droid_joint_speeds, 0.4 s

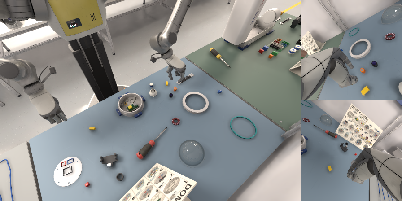R joints 100 81 -117 127 -134 47 -92, 517 -298 144, 0 0 -100, 100 0 0, 0, tips 17 43 133, 19 57 135, 7 48 73, -11 45 65. L joints 81 64 -100 111 -134 70 -69, 581 286 67, -1 0 -100, -86 -51 0, 16, tips 15 -28 134, 17 -73 135, 7 -47 80, -11 -43 71. Torso joints 784. Base. Camera 1014 -154 705, -50 31 -81, 57 82 -4

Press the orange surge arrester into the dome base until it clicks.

[0.00, 0.00, 0.00, 0.00, 0.00, 0.00, 0.00, 1.00, 0.000, 0.000, 0.000, 0.000, 0.000, 0.000, 0.000, 0.000, 0.000, 0.000, 0.000, 0.000, -0.07, -0.15, 0.01, -0.18, -0.07, -0.03, 0.03, 0.85, 0.000, 0.000, 0.000, 0.000, 0.000, 0.000, 0.000, 0.000, 0.000, 0.000, 0.000, 0.000, 0.000, 0.000, 0.000, 0.000]
